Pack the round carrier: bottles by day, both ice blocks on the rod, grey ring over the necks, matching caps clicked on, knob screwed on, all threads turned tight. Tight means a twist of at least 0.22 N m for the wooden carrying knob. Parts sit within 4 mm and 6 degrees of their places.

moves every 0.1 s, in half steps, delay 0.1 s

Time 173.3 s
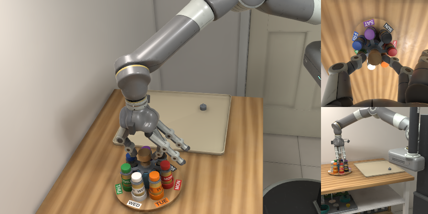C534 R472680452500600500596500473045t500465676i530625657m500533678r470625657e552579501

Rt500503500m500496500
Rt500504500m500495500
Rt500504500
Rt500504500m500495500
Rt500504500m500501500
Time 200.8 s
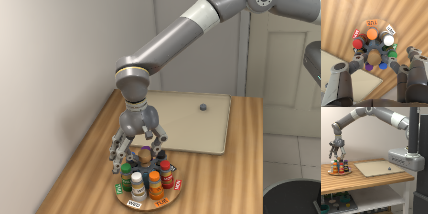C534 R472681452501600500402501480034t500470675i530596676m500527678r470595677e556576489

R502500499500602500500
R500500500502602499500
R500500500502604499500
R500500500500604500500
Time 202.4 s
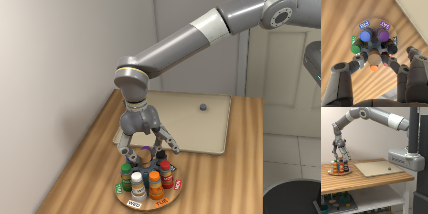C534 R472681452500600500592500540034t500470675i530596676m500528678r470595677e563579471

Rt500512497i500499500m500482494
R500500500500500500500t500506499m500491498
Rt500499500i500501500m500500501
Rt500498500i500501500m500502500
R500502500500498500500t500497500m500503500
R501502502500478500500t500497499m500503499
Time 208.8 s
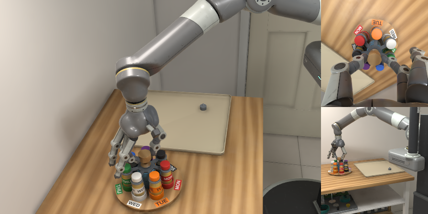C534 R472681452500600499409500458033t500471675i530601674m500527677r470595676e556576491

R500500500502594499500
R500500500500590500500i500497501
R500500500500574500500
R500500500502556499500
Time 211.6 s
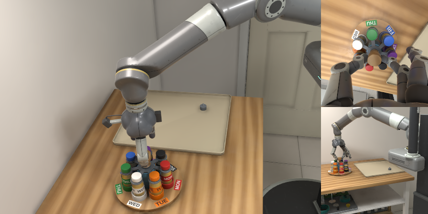C534 R472681452500600501494499600033t500471675i530595676m500527677r470595676e560577479

R504500500500532500500
R506500499500532500500
R504500500500522500500
hold
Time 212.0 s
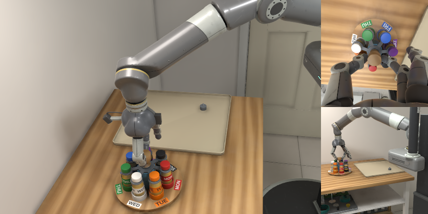C534 R472681452500600500516500599033t500471675i530595676m500527677r470595676e561577477

hold
R503500501499516498500
R503500501499530498500
R503500501500534500500
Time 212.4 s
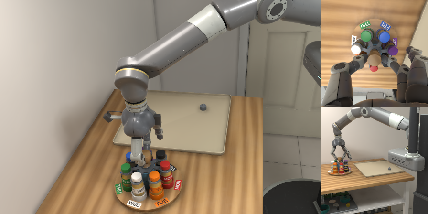C534 R472681452500600500524500597033t500471675i530595676m500527677r470595676e561577477

R506500499500532500500
R507500497499520498500
R505500497
hold
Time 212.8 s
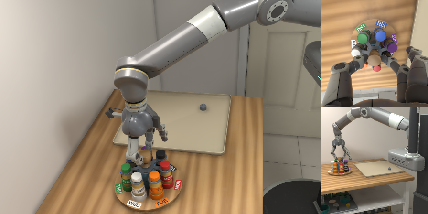C534 R471681453500600500540500592033t500471675i530595676m500527677r470595676e561578476

R504500498500502500500
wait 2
R505500497500522500500
R505500497500540500500
R504502498498546501500
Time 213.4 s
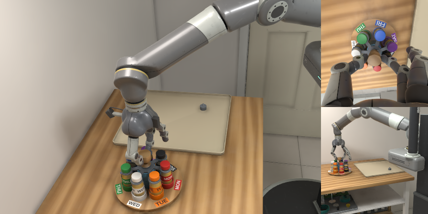C534 R472681452500600500546499589033t500471675i530595676m500527677r470595676e561578475

R504502498497544499500
R507502497499528498500
R508502494i500499500m500468487
hold
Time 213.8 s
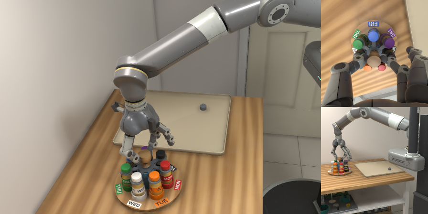C534 R471681453500600500568500573032t500471675i530595676m500526677r470595676e562578474

hold
R509502491500516500500
R509502491500528500500
R509502491497532499500
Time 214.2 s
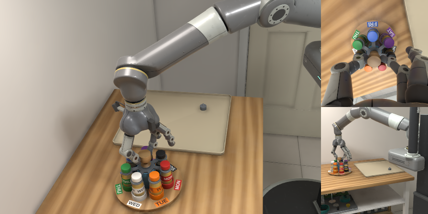C534 R471681454500600500572500569031t500471675i530594676m500526677r470595676e562578473

R506502493497532499500
R506502493499520498500
hold
hold
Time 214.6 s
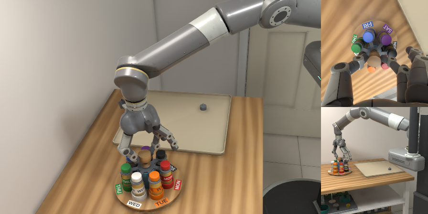C534 R471681454500600500584500554032t500471675i530594676m500526677r470595676e563579472

R507502490500516500500
R507502490500530500500
R507500488497532499500
R507500488497530499500
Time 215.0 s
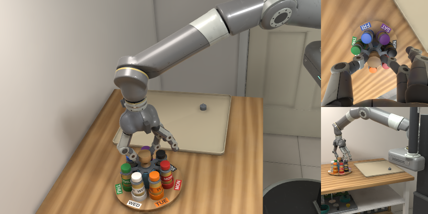C534 R471681454500600501589500545031t500471675i530594676m500525677r470595676e563579471

R507502486497520499500
hold
R507500481
hold
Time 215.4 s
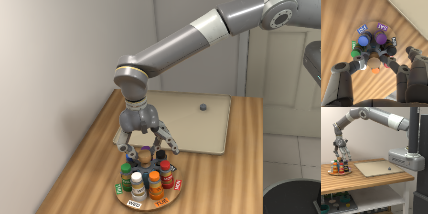C534 R471681455500600500595500532029t500472675i530594676m500524677r470595676e563579471

hold
R507500481498514501500
R507500481498528501500
R506500480497534499500
R506500480497530499500
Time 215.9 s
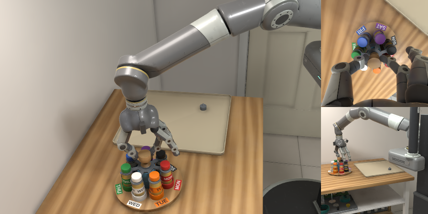C534 R471681455500600501598500522028t500473675i530594676m500524677r470595676e564579470

R505500478497518499500
hold
hold
R503500479498500501500
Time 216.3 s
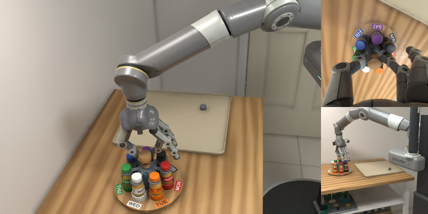C534 R472681455500600500600499507025t500475674i530594676m500523677r470595676e564580469

hold
hold
R501500497500500500500
hold
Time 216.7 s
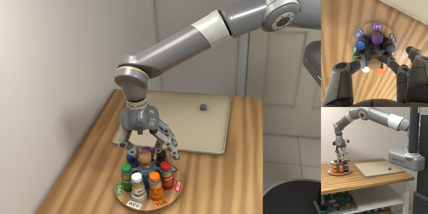C534 R472681455500600501600500507025t500475674i530594676m500523677r470595676e564580469

hold
Rt500520493m500469486
R500500500500500500500 B500500500
hold
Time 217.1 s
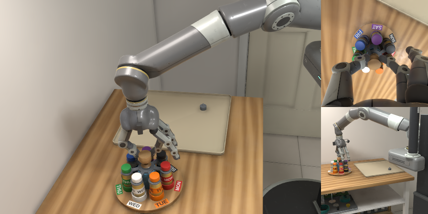C534 R472681455500600501600500507024t500475674i530594676m500523677r470595676e564580469

hold
Rt500517494m500474489
Rt500514495m500478491
Rt500513496m500481492
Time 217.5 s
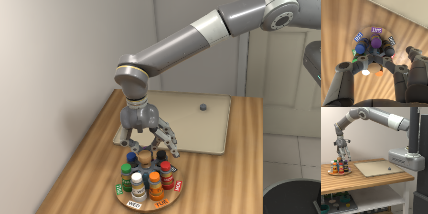C534 R472682458500600502600499506000t500487671i530594676m500507671r470595676e564580470

hold
R502498477t500513494m500480490
R504500471t500510495i500503499m500485492r500502499
R505500463496498500500t500496500i500515493m500502500r500513493
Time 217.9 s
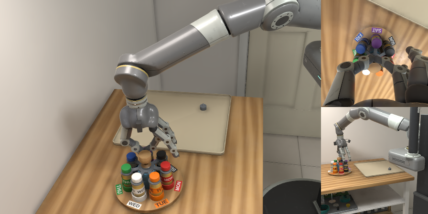C534 R472681458500600502600500506000t500488672i530594676m500506673r470595676e564580470

R505500458t500480503i500521488m500522505r500519490
R503500468t500475503i500521487m500529505r500523486
R503500483498490501500t500477503i500516489m500531505r500518487
R501498493498472501500t500488501i500511491m500522502r500511491
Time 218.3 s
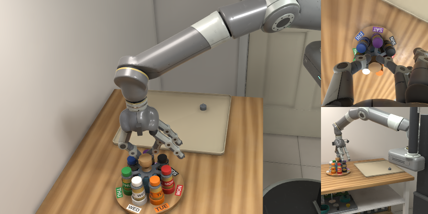C534 R472681453501600500600499507024t500474674i530613666m500521676r470614666e564580469

R499498503500450500500t500496501m500506501
R498500505500430500500i500504496m500498500r500504496
R499500503500420500500t500501500i500503497m500494500
R501498502500416500500
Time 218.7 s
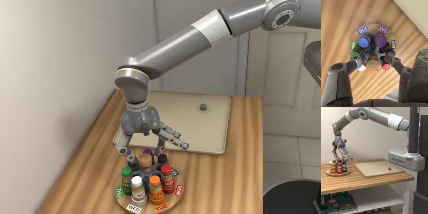C534 R472681452500600500591500542052t500463676i530621661m500538679r470623659e563579471

R500498500500416500500t500501500r500504496
R500498500500416500500i500503497
R505500496499426498500t500503500
R509500496499442498500t500505500i500503497
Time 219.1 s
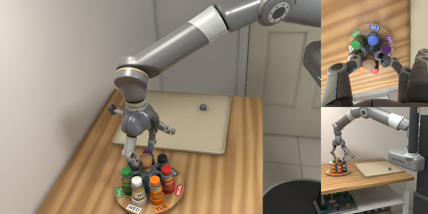C534 R471681453500600500547500588051t500460676i530619662m500534678r470622660e562577475

R511502499499464498500t500508499i500503497
R509502505499484498500t500510499i500506494
Rt500511498
Rt500512498
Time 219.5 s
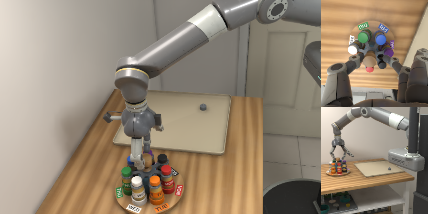C534 R472681451500600499518501598053t500458677i530618663m500534678r470622660e561577477

Rt500513497
R504496509t500511497m500501500
R504488509t500512497
R505474506t500512497
R506460504t500512497
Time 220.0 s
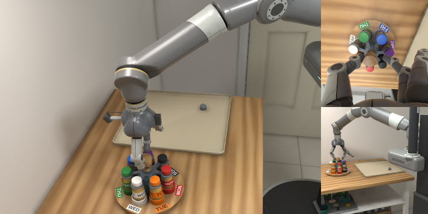C534 R472680451500600499518501598052t500460676i530619662m500535678r470622660e561577477

R506464499503502501500t500512497
R507482488t500507498
R505498482t500496501
Rt500493502
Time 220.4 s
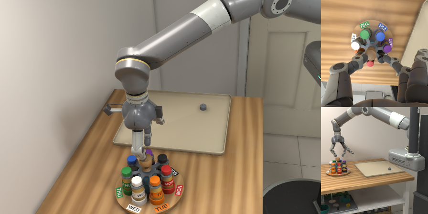C534 R473674450500600500519500598041t500470674i530619662m500535678r470622660e563573476

Rt500492502
hold
hold
R500508496
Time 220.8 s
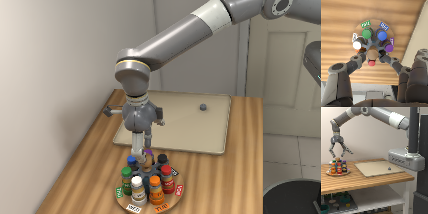C534 R473674449500600501519499598048t500464676i530619662m500535678r470622660e563574475

R498516496500498500500
R498522496
R499524498
R500522500
